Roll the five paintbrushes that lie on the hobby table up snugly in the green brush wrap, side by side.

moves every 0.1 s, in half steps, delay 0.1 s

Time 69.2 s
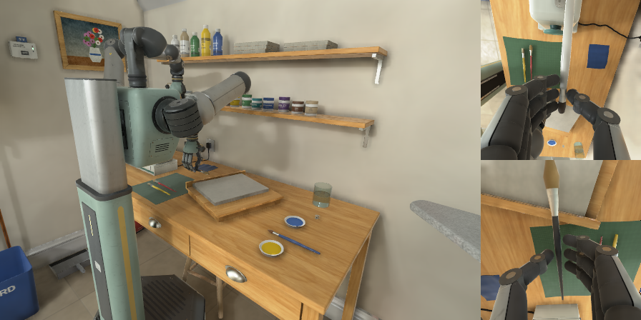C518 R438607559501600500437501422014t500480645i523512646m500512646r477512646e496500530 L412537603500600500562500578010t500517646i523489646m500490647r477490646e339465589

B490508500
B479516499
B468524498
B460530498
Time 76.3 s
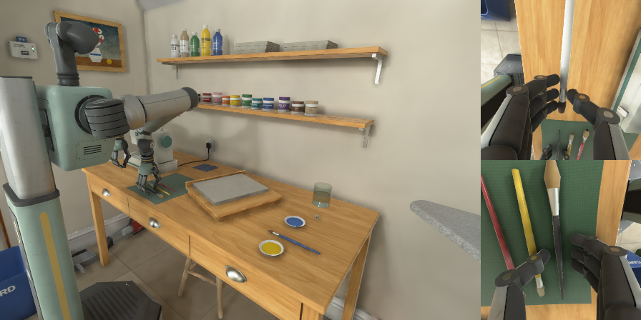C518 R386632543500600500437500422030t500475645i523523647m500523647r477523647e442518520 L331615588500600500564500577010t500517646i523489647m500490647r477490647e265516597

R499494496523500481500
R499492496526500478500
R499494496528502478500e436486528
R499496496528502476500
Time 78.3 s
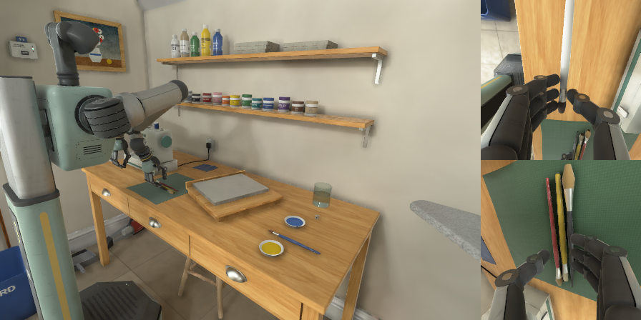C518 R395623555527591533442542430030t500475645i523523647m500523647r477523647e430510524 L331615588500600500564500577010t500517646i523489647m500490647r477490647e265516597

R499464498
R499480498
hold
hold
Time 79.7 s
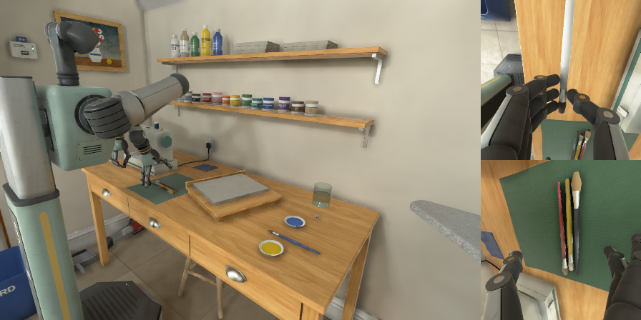C518 R395615555527591533442542430125t500430647i523598633m500573647r477595636e432504522 L331615588500600500564500577010t500518646i523489647m500490647r477490647e265516597

Rt500496499
R514500487501508504500t500507499m500496500 L504498494
R536500471503520508500t500511500m500493500 L513498489
R552500461504528511500t500511499m500490500 L520500485
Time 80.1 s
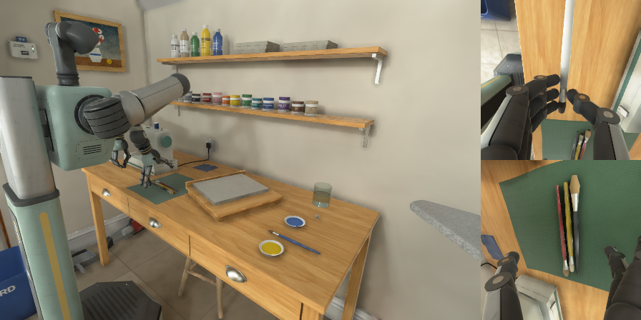C518 R397615553527591532438542433124t500429646i523603629m500571647r477602630e433504521 L332615588500600500564500577010t500518646i523489647m500490647r477490647e266515597

R559502456505532513500t500509499m500490499 L520500485
R560502454506534513500t500507499m500489499 L518500485
R560502454506534511500t500506500m500489500e560498454 L518498485
R558500455504534511500t500506500m500489500e562496447 L520498485
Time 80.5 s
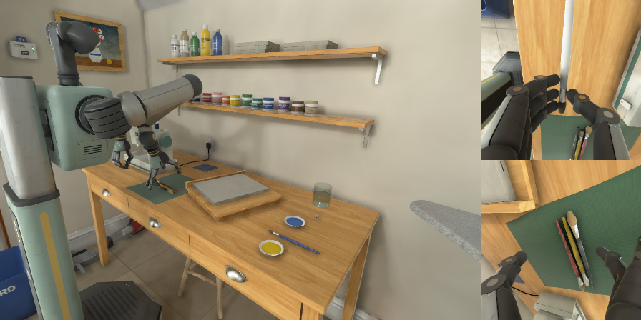C518 R410616544526592529420537452100t500440645i523603629m500558646r477602630e447505513 L337615585499600500564500577010t500518646i523489647m500490647r477490647e271514599

R558500455505534513500t500506500m500489500e564500440 L523500481
R561502456505534513500t500507500m500488497 L529500479
R561502456505534513500t500507500m500488493 L533500478
R560502454505534513500t500508500m500488488 L530500477
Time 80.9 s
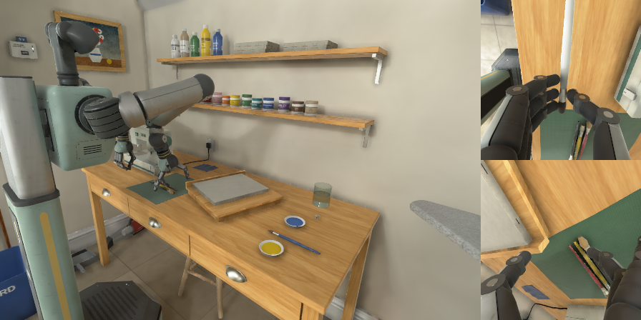C518 R424616535524594526408530476080t500446645i523603629m500544645r477602630e460505500 L342616581500600500564500577010t500518646i523489647m500490647r477490647e279512602

R560502454504532511500t500508498m500489487 L528500478
R558500455506532511500t500509495m500490491 L529500479
R558500455506534511500t500509492m500490495 L529500479
R559502456505534513500t500509489m500490498e546532387 L530500477e549490507
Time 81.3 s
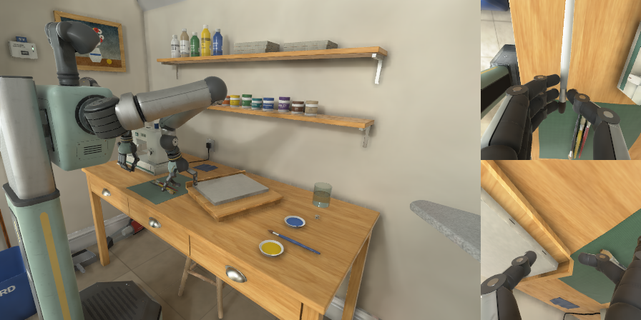C518 R437617525521595524402521501056t500456643i523603629m500530632r477602630e473507481 L349616577499600500564500577010t500518646i523489647m500490647r477490647e289511604

R559502456505532513500t500510487m500494499e542536382 L531500479e547490503
R560502454504532511500t500510491m500495500 L529500479e546496503
R558502455503534509500t500509495m500497500e518532399 L529500479e545498501
R557502457503536508500t500507498e510536406 L527502480e545498501
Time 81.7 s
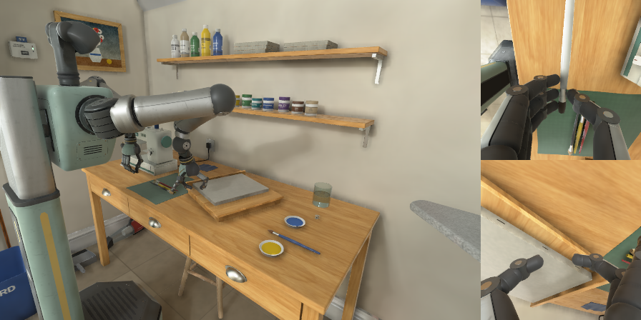C518 R451618516518596522404512527036t500468630i523603629m500522631r477602630e482513456 L356616572499600500564500577010t500518646i523489647m500490647r477490647e300509605

R559502456501536508500t500506500 L529502479
R559500456501534508500t500506500 L529500479
R559500456501536508500t500503500i500499501m500498499 L528500478
R557500457503536508500t500503499i500496504m500495498r500499501 L528500478
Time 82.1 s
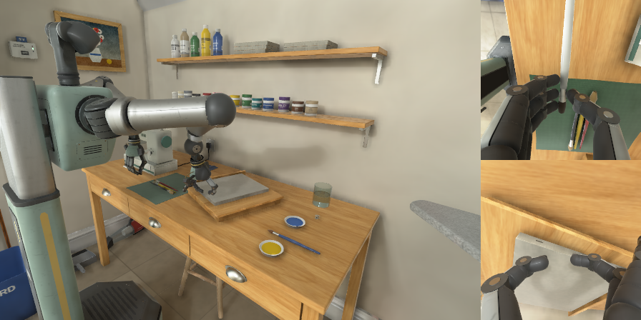C518 R464618506517597518414505551028t500475629i523603629m500520631r477602630e483519435 L362617568499600500564500577010t500518646i523489647m500490647r477490647e310509605

R558500459503534508500t500502500i500499500m500500501r500501499 L527502480
R557502457501534508500t500501500m500499500 L528502482
R557502457501534508500t500503499i500499501m500497499r500499500 L530500481
R559500456501536508500t500502500i500502498m500502500r500502498 L529500479
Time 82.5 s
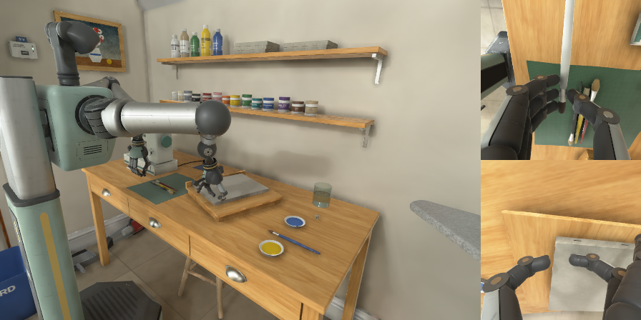C518 R477619497514598515431499573024t500477629i523601630m500518630r477601630e480523420 L369617564499600500564500577010t500518646i523489647m500490647r477490647e319509604

R559500456501536508500 L527502480
R558500459503534508500m500503501 L527502480e537498491
R557500457502534506500 L527500480e537494490
R557500457500534506500 L527500480t500492497m500502499
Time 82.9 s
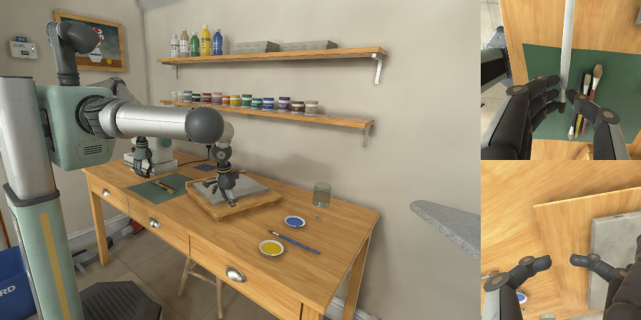C518 R491619487511598513453494588023t500478629i523602629m500520630r477601631e476526410 L376618559499600500564500577010t500518646i523489647m500490647r477490647e328509602

R557502457501536508500 L527502480
R558502459501536508500 L527502480
R558500459499536504500 L528500482
R557498457497534503500 L528500482
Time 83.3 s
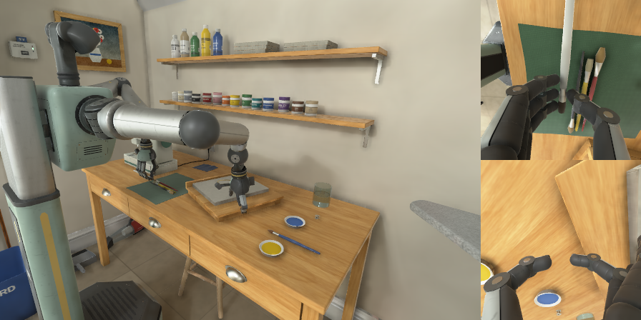C518 R504620478508599511479491597023t500478629i523602629m500520630r477601631e474528405 L383618555499600500564500577010t500517646i523489647m500489647r477490647e336510600

R557500457497536503500 L527500480
R557500457497536503500e503492509 L526502478
R557500457499534503500e505492513 L527502480
R558500459499536503500e505492515 L527500480
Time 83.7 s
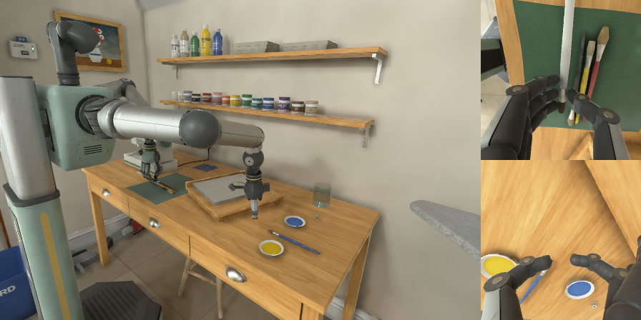C518 R517621468507600507506493600023t500478629i523602629m500520630r477601631e474527405 L389619550499600500564500577010t500517646i523489647m500489647r477490647e344511597

R557500457498536505500 L527500480
R560498458497536503500 L526500483
R557500457497536503500 L526500483
R557498457499534503500 L524500483
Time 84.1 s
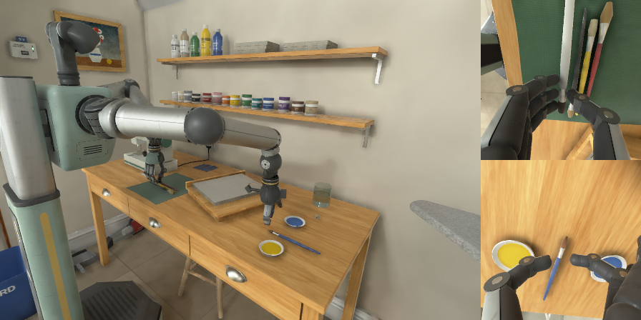C518 R531621459505600504534495594023t500478629i523602629m500520630r477601631e475526409 L396619546499600500564500577010t500517646i523489647m500489647r477490647e350512593

R557498457499534503500 L516500486
R558498459497536503500 L513500489
R558498459497536503500 L512500492
R556498460497534503500 L512500492
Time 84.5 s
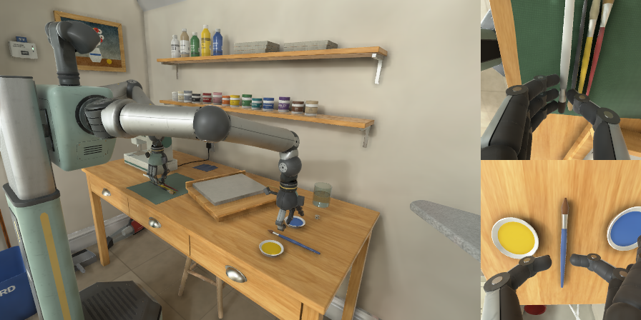C518 R544622450502600501558498582023t500478629i523602629m500520630r477601631e479526417 L400619543499600500564500577010t500517646i523489647m500489647r477490647e355512590

R551498459499532503500 L513500489
R535498473498522501500 L509500490
hold
hold
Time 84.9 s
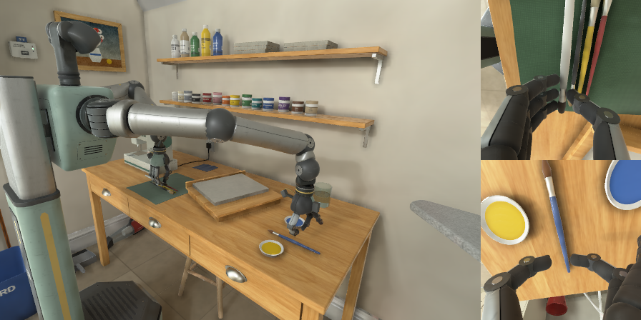C518 R554623443499600500573500569023t500479629i523602629m500520630r477601631e483529432 L403620542499600500564501577010t500517646i523489647m500489647r477490647e358513588

R495494498
hold
hold
hold
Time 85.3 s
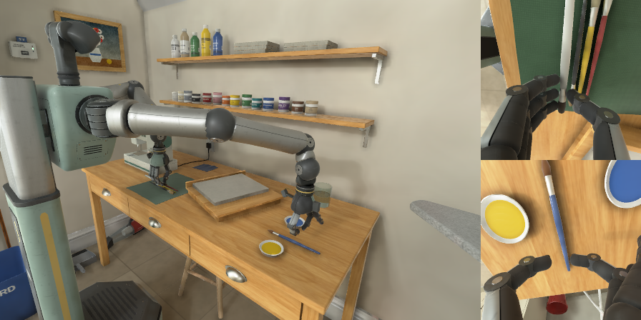C518 R554622443500600500573500569023t500478629i523602629m500520630r477601631e483529432 L403620542500600500564500577010t500517646i523489647m500489647r477490647e358513588

hold
R492496503 L496500501
L495500504
L496498501
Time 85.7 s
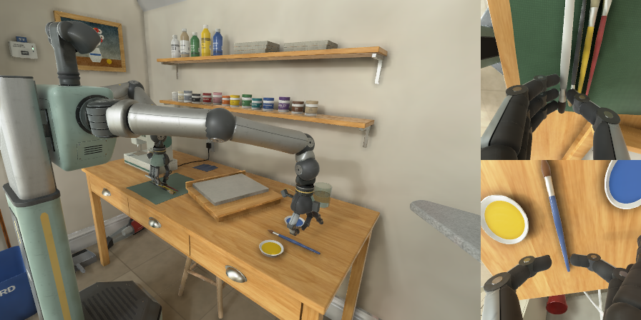C518 R554622443500600500572500569023t500479629i523602629m500520630r477601631e483529432 L403620542500600500564500577010t500517646i523489647m500489647r477490647e358513589

R494498500
hold
R496500499 L498500501t500492497i500505498m500503500
R493516504 L509508514t500490496i500506497m500504499r500506497e506500494
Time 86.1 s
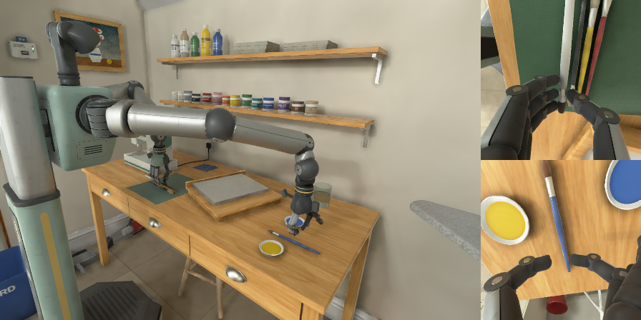C518 R553622443500600500573500569023t500478629i523602629m500520630r477601631e483529431 L403620542500600500564500577010t500517646i523489647m500489647r477490647e357513589

R489536510e501514508 L522518526500498500500
R489548510500498500500e502520512 L527524529
R492548507e500530517 L523526524t500490496i500506498
R492538503e499532515 L513524514r500505498
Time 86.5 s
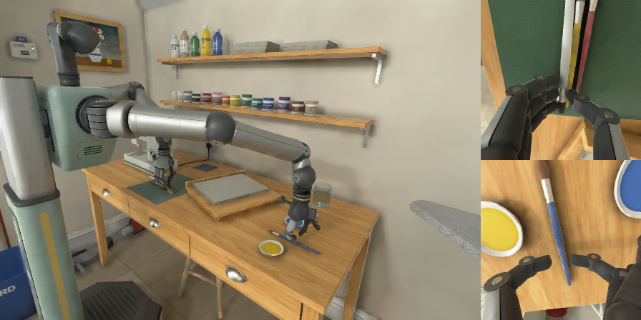C518 R552631445500600500572501569023t500478629i523602629m500520630r477601631e483531432 L407624547499600500563501578009t500517645i523489646m500490647r477490646e358514588

R494526500 L504520505t500492497i500505498m500503499r500504498
R495520498 L498510501t500497499i500502499m500501499r500502499
R496516499 Lt500501500i500500499m500499500r500500499
R496508501r500502499 Li500499500r500499500
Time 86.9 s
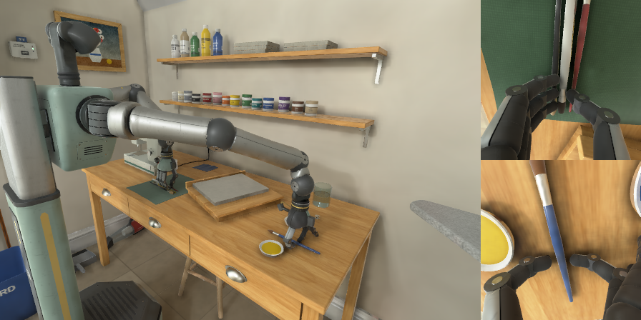C518 R552637445500600500572500569023t500479628i523602629m500520630r477602630e483536434 L409627549499600500563500577010t500517645i523489647m500489647r477490646e359517588

Rr500502498 Lt500501500i500499500m500499500
Lt500501500i500499500m500499500r500499500
Rt500499502m500501502r500501499 L500500500500498500500t500503500i500497500m500497500r500497500
Ri500499501 Lt500506500i500494500m500493500r500493500
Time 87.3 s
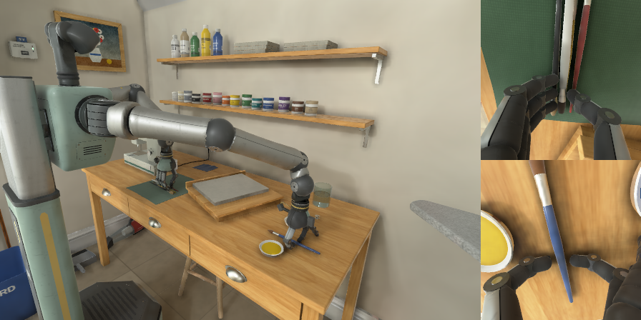C518 R552637445500600500572500569023t500479628i523602629m500520629r477603629e483537434 L409627549500600500563500578013t500518645i523487647m500488647r477488646e360517588

Ri500500501m500501503 Lt500507500i500494500r500493500
Rt500500502r500499501
Rt500504502m500497502 Lt500505500
Rt500504501m500496501 Lt500504500
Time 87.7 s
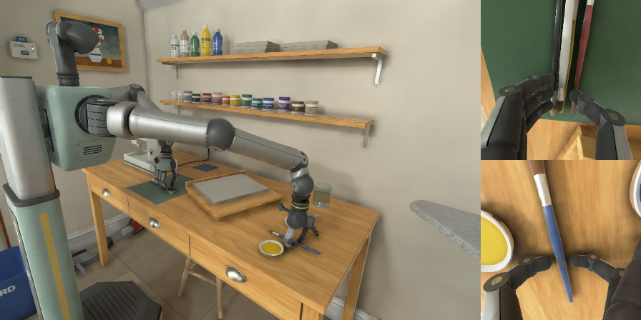C518 R552637445500600500572500569023t500478628i523603629m500519630r477603629e483537435 L409627549500600500563500578024t500523645i523482647m500482647r477482646e360517588

R496508499t500504501
Rt500503501m500496501
Rt500503501m500496501 Lt500501500
hold
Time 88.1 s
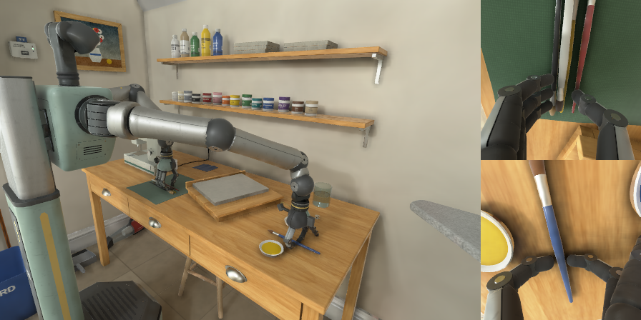C518 R552637445500600500572500569015t500482628i523603629m500515629r477603629e483537435 L409627549500600500563500578027t500525645i523481647m500481647r477481646e360517588

Rt500503501m500496501 Lt500499501
Rt500503501m500496501
Lt500498501
Rt500499500m500499500r500499501
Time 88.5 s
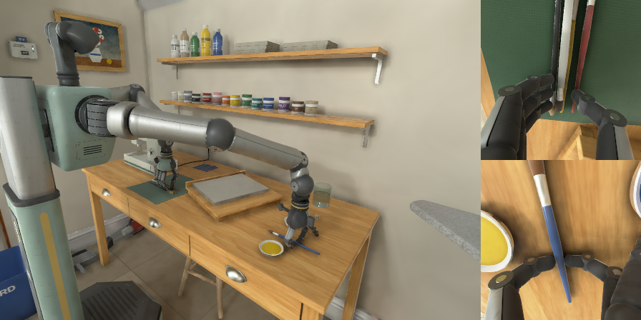C518 R552637445500600500572500569010t500484628i523603629m500512630r477603629e483537435 L409627549500600500563500578025t500524645i523481647m500481647r477481646e360517588

Rt500501499i500496503m500497498r500495504
Ri500493506r500494505
Rt500502500m500496499r500494505
Rm500497500r500494505
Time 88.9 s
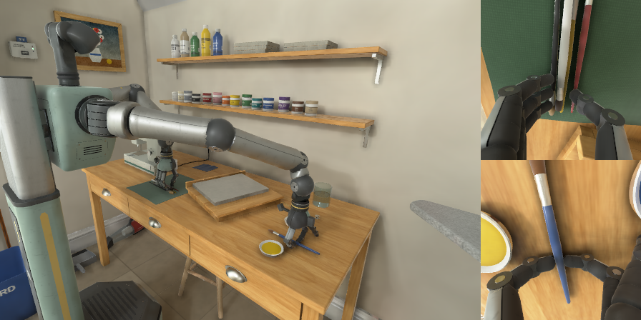C518 R552637446501600500572499569010t500484627i523602630m500511628r477601630e483537434 L409627549500600500563500578023t500522645i523481647m500481647r477481646e360517588

hold
Ri500493505r500494505 L500500500
hold
hold
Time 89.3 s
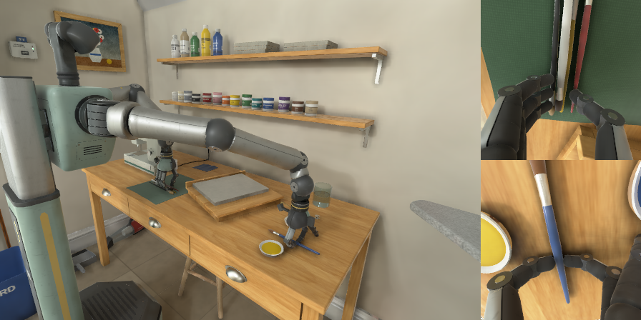C518 R552637446501600501572499569009t500484627i523600631m500511629r477600631e483537434 L409627549500600500563500578023t500522645i523481647m500481647r477481646e360517588

R493504498 L496486501
R493498498t500503500i500494505m500497499r500494505 L494472502t500504500i500497500m500498499r500498500
R492492496 L489468504500496500500t500504500i500496500m500496500r500496500
R490482497 L479472507500490500500t500502500m500496500
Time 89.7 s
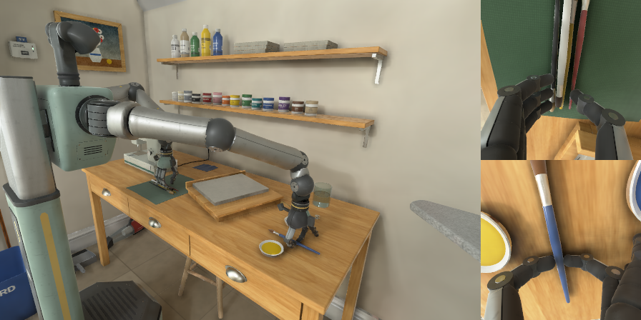C518 R552637446501600501572499569009t500484628i523599632m500511630r477599633e483536433 L408624549500600500562500578025t500524645i523480647m500480647r477480646e358515588

R484462501499496503500i500494505m500496498r500493505 L470478512500484500500
R476448510498490501500t500503499i500493505m500495498 L465482516500478500500t500499500
R462450524498478501500i500493504 L462486517500476500500
R447458535501468502500i500496503r500496502 L458490519500476500500
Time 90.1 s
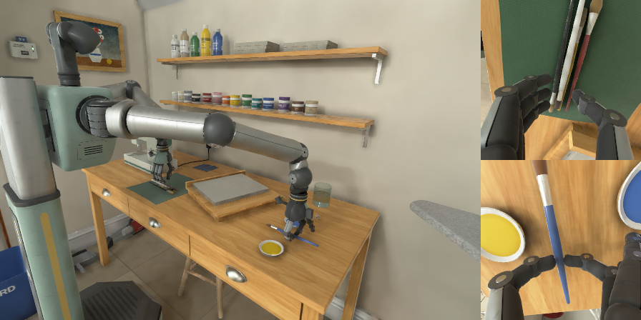C518 R549629447500600500568500573009t500484628i523592638m500511630r477591638e482532428 L402619552500600500551500586030t500525645i523477647m500477647r477477646e353513592

R440464540501464502500i500496502r500495503 L458492521500476500500
R438464540500462500500i500496502r500495503 L458490521500476500500
R438464542500462500500i500499501r500495503 L458490519500476500500
R438466542501464502500i500497501 L458492519500476500500
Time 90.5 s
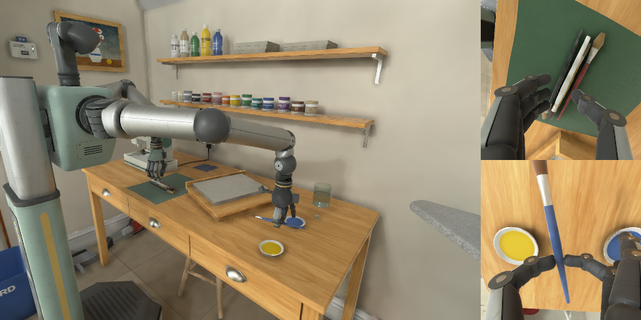C518 R537621456501600500545499589009t500484628i523586641m500511630r477587641e479527417 L394617556500600500534500594030t500525645i523477647m500477647r477477646e344512597

R438468542501464502500e496486489 L458492521500476500500e462490513
R438472540500464500500i500500499r500498501 L458494521500476500500e460490514
R437476543500464500500i500498501 L458494519500476500500e460500514
R436480541499464503500 L458496519500478500500
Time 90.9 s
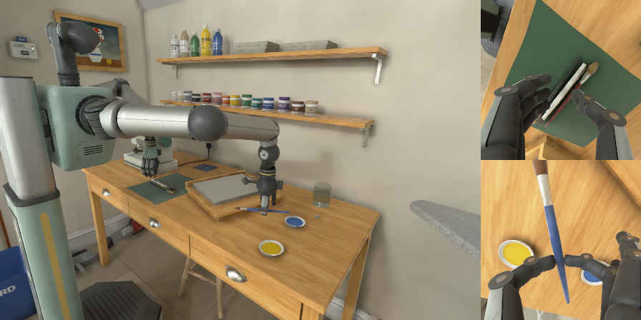C518 R523615465501600500518500598009t500484628i523585642m500511630r477584643e477525412 L385616561500600500516500599030t500525645i523477647m500477647r477477646e334511601

R437484543501462502500 L458496521500476500500
R435488545501462502500 L458496521500476500500
R435492545501464502500 L458496519500476500500
R435494544500464500500 L458498519501476502500
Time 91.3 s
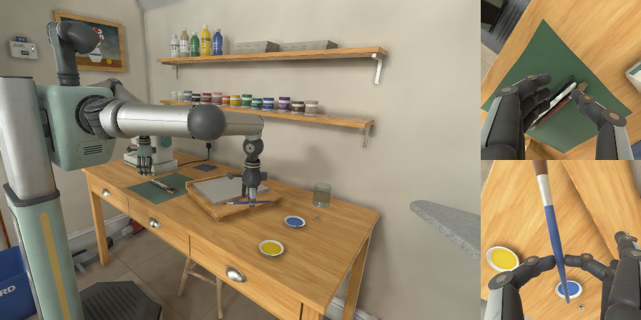C518 R509612475500600500490500599009t500484628i523582643m500511630r477583643e477524412 L376615565500600500498500600030t500525645i523477647m500477647r477477646e324511604

R435496544500464500500 L458498521501476502500
R433498546501464502500 L458498521500476500500
R433498546501464502500 L457500521500476500500
R433498544500462500500e510486537 L454500520500476500500e448500503
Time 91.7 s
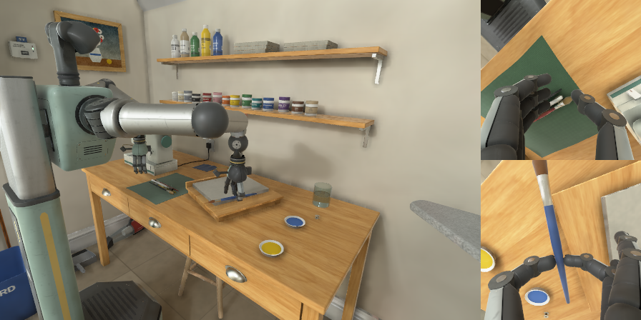C518 R495612485500600500463500593009t500484628i523582643m500511630r477583643e478523416 L367615570500600500480500598030t500525645i523477647m500477647r477477646e313512606

R433498544500462500500 L456498519502478499500
R435498545501464502500 L456498519502478499500
R435498545501464502500e511478549 L458500521500476500500
R433498546500464500500e509470558 L460500520500476500500
